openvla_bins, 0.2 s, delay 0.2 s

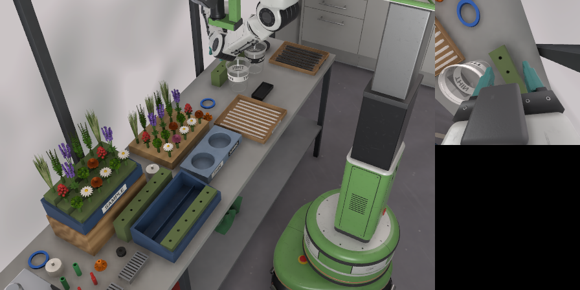R -2 -433 2292, -13 82 56, -68 -49 55, 64. Base. Camera 2192, -5 -71 -70

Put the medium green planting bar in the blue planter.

140 127 142 127 116 116 173 128 128 128
